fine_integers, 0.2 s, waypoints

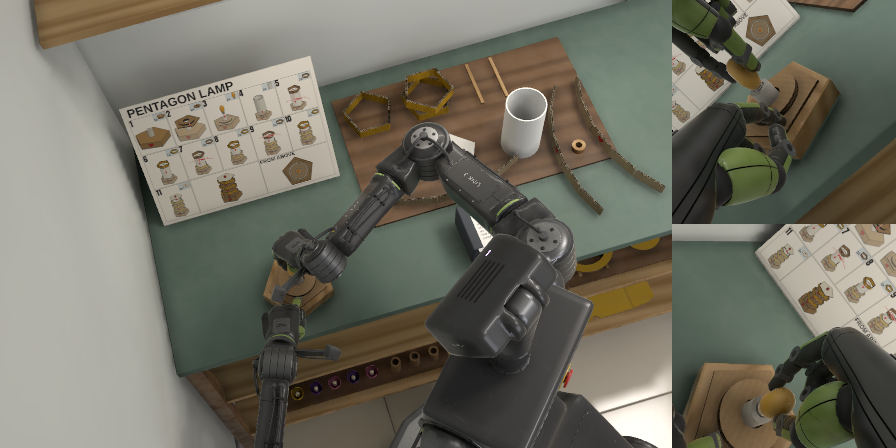R 510 -87 103, 4 -2 -100, 94 -33 4, 5, tips 6 33 124, 23 61 125, 7 45 70, -10 42 62, -21 40 56. L 458 11 35, 8 -14 -99, -55 82 -16, 0, tips 32 -78 94, 29 -110 121, 6 -40 64, -10 -37 58, -22 -37 55. Base. Camera -68 450 1740, 30 -36 -88, -87 -48 -9
51025,-8674,10289,25318,17964,382,484,615,3321,12365,2339,6120,12520,687,4489,6956,-976,4168,6194,-2101,4021,5577,45796,1080,3475,-8937,29658,-2449,0,3248,-7822,9420,2874,-10971,12140,567,-4046,6371,-981,-3732,5841,-2206,-3747,5461,0,0,0

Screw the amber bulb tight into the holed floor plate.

51026,-8687,10263,25324,17955,373,0,1815,4374,11969,1897,5060,12123,687,4486,6877,-983,4165,6156,-2105,4026,5530,45710,1253,2943,-8964,29717,-2108,0,3311,-7834,9443,2801,-10286,12373,560,-3982,6394,-986,-3736,5832,-2217,-3745,5506,10,5,2
